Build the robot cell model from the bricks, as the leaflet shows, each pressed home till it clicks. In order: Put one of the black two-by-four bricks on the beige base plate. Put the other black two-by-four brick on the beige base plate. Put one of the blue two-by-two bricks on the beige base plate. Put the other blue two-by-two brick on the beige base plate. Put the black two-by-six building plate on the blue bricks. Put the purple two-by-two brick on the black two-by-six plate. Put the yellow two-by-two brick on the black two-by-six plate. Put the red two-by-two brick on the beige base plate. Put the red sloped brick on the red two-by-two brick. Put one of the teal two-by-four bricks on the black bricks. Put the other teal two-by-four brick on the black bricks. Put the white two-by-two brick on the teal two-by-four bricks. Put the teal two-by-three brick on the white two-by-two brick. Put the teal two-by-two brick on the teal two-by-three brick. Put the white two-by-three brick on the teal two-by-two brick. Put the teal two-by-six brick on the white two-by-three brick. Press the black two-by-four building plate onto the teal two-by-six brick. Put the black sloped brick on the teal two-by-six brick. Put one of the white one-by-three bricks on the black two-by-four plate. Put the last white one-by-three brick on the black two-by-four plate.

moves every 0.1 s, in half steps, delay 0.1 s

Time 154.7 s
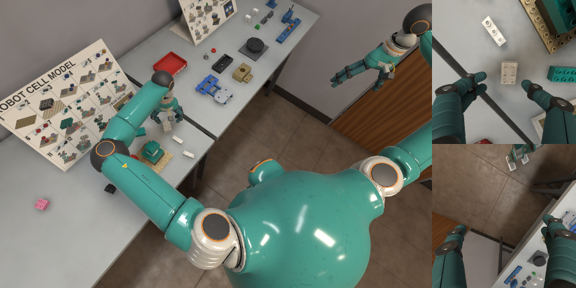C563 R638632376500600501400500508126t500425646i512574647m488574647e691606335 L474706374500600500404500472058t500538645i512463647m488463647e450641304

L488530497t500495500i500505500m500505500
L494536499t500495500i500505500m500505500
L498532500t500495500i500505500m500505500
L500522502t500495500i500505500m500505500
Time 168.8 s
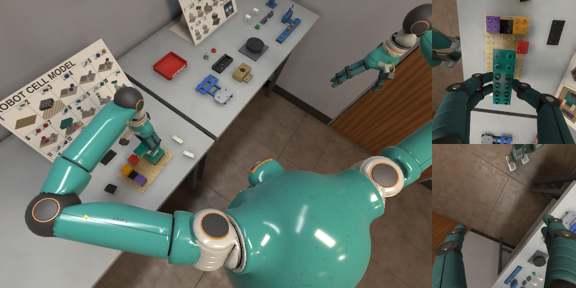C563 R638632376500600500400500508126t500425646i512574647m488574647e691606335 L461683336504600498415504553025t500519645i512477646m488477646e435624266

L502508498
L500510500
L500516500
L500520500
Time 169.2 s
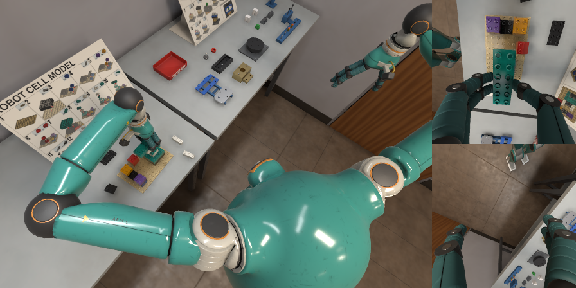C563 R638632376500600501400500508126t500425646i512574647m488574647e691606335 L461683336504600499415504553025t500519645i512477646m488477646e435624266

L500526498
L500530498t500468483i500526490m500526490
hold
hold
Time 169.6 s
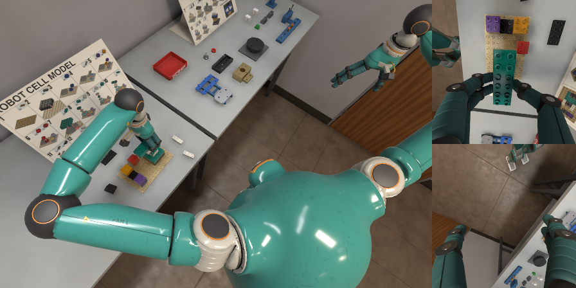C563 R638633376500600500400500508126t500425646i512574647m488574647e691606335 L461683336504600499415503553024t500519644i512478646m488477646e435625266

hold
hold
L500510498
L500494500500500500500
L502492500
